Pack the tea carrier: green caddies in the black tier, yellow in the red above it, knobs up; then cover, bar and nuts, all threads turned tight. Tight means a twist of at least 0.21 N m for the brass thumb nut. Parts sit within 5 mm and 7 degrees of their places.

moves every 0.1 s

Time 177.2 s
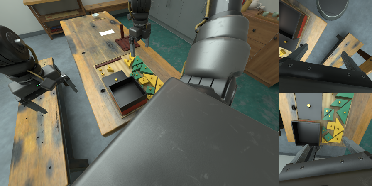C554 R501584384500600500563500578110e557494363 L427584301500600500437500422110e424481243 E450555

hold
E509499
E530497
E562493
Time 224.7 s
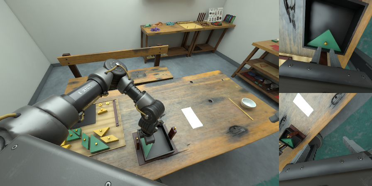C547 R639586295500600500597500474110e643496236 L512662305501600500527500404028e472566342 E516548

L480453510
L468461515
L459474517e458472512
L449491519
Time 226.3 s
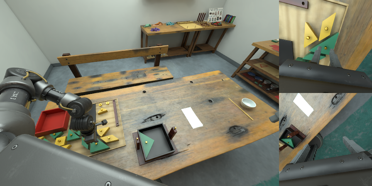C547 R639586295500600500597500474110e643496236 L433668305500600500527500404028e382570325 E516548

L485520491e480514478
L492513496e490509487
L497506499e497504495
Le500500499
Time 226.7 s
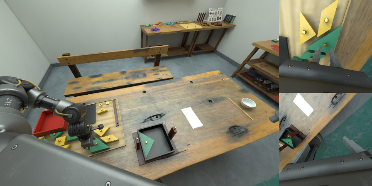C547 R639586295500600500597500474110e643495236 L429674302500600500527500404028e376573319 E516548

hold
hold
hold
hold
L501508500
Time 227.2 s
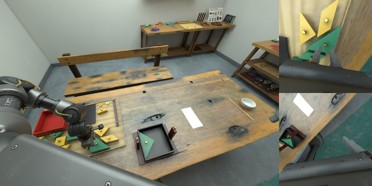C547 R639586295500600500597500474110e643496236 L429674302500600500527500404028e376573319 E516548

L501516500
L501522500
L500523500
L500518500
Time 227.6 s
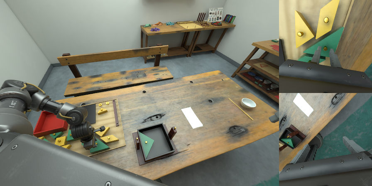C547 R639586295500600500597500474110e643496236 L429682302500600500527500404028e377578318 E516548

L500512500
L501505500
L501502500
hold
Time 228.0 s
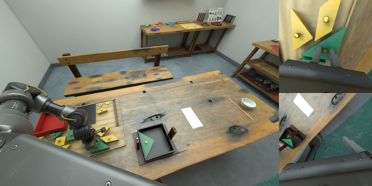C547 R639586295500600500597500474110e643496236 L430685302500600500527500404028e378580318 E516548

hold
L499500500500499500472
hold
hold
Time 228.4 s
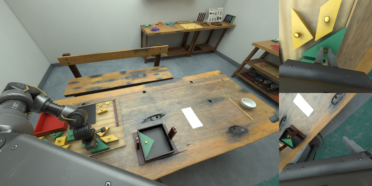C547 R639586295500600500597500474110e643496236 L429685302500600500528500404014e378580318 E516548

hold
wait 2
L500494500
L500486500
L501476500
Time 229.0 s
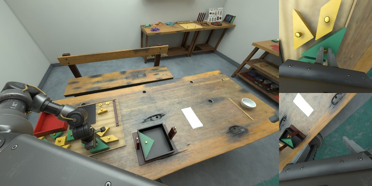C547 R639586295500600500597500474110e643496236 L429683302500600500528500404013e377579318 E516548

L502470500
L505471503500499500500
L511475508500497501500
L520481516500495501500
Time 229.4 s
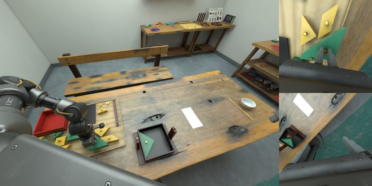C547 R639586295500600500597500474110e643496236 L431672303501600500529500404013e378573321 E516548

L530485522500493501500
L541488527500490500500e546490536
L550490530500487500500e555492536
L556491529500486500500e561492533
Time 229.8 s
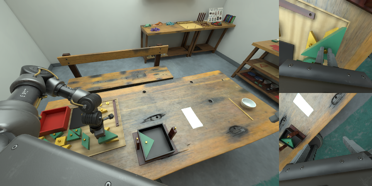C547 R639586295500600500597500474110e643495236 L447666314500600500543500410013e395570335 E516548

L560491527500485500500
L563491523500485500500
L564492519500485500500
L565494514501485499500
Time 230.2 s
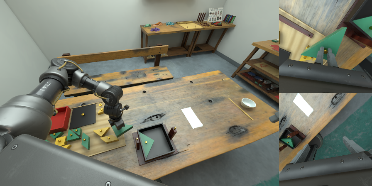C547 R639586295500600500597500474110e643496236 L471663324500600499561500420013e421568345 E516548

L566496510501484499500
L567499504500484500500
L567501500500485500500e569497499
L565502495501486500500e569493495
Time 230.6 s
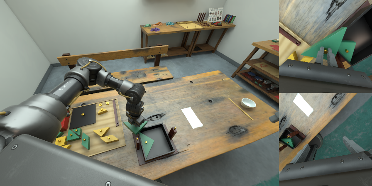C547 R639586295500600500597500474110e643496236 L498663327500600499577500436013e448568347 E516548

L559502493501487499500e560496491
L549503491500489499500
L539503492500491499500
L526504494500494500500
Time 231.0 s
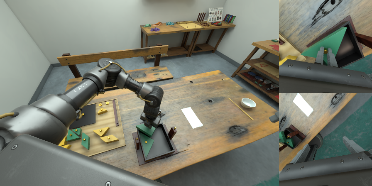C547 R639586295500600500597500474110e642495236 L519664324500600500586500449013e468568344 E516548

L515504496500497500500
L507503498
hold
hold
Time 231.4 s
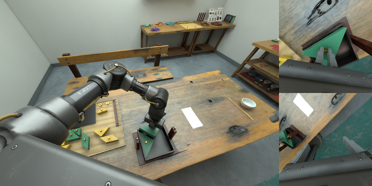C547 R639586295500600500597500474110e643495236 L523665323500600500587500451013e472570342 E516548

hold
L500499500
L500499500500499500500
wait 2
L501501499
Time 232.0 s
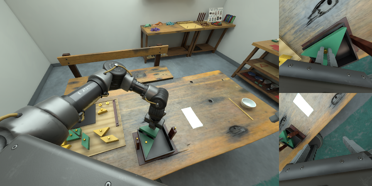C547 R639586295500600500597500474110e643495236 L523665323500600500588500452013e472570342 E516548

L502503499500499500500
L502507499
L501510499
L500513499
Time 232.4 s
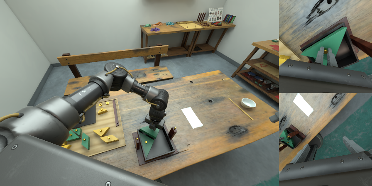C547 R639586295500600500597500474110e643495236 L524668323500600499588500453013e473572341 E516548

L500515500
L499516500
L499517500
L499515500
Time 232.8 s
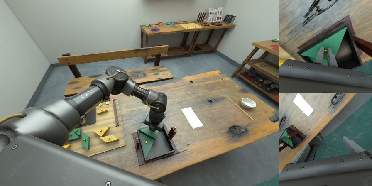C547 R639586295500600500597500474110e643495236 L524674323500600500588500453013e473576340 E516548

L499515501
L499512500
L498510501
L498506500
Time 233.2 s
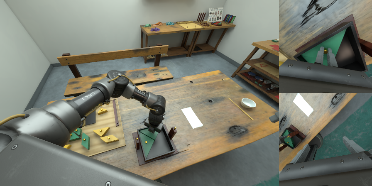C547 R639586295500600500597500474110e643495236 L524680323500600500588500453013e473580338 E516548

L499504500
hold
hold
hold
L500500500500500500510
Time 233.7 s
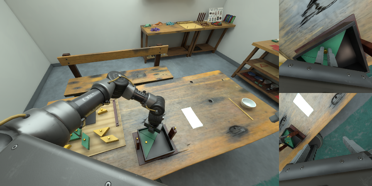C547 R639586295500600500597500474110e643495236 L524681323500600500588500453013e473581338 E516548

L500500500500500500508
hold
hold
L499497500
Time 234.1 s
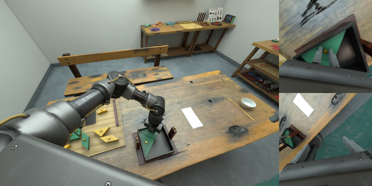C547 R639586295500600500597500474110e643495236 L524681323500600500588500453021e473581338 E516548

L499492500
L499485500
L499480500
L493481500500499500507
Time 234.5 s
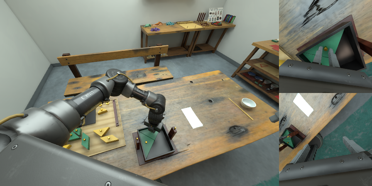C547 R639586295500600500597500474110e643495236 L523677323500600500588500453021e472577340 E516548

L485488500500498500500
L473495499500496500500
L461497499500495500500
L449498499500494500500e456495512
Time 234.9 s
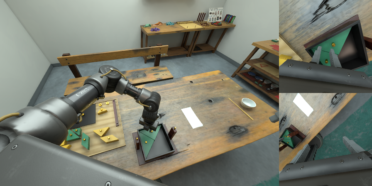C547 R639586295500600500597500474110e642495236 L513672323500600500590500457028e463576343 E516548

L437498499500492500500
L430498499500491500500
L425499498500490500500
L425500498500491501500
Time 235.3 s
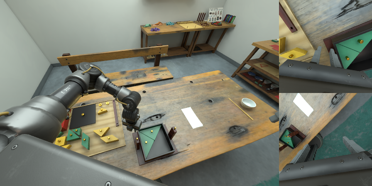C547 R639586295500600500597500474110e643496236 L486671322501600501595500468028e437574346 E516548

L425501498499491501500
L425501498499491500500e421493484
L424501498500490500500
L425501498500490500500
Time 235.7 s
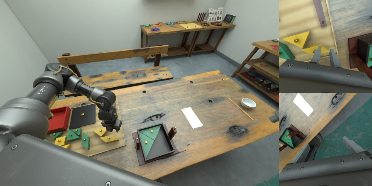C547 R639586295500600500597500474110e643495236 L460672321500600500598500479028e405572339 E516548

L425501498500491500500
L425501498500491500500
L425501498500490500500e432483446
L425501498500490500500e440480443
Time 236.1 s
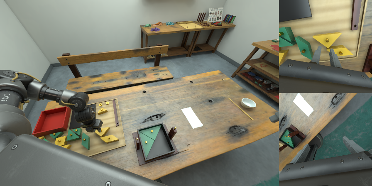C547 R639586295500600500597500474110e643495236 L430672320500600500600500493028e375567319 E516548

L425500498500491500500
L425500498500491501500
L424501498500490501500
L425501498500490500500
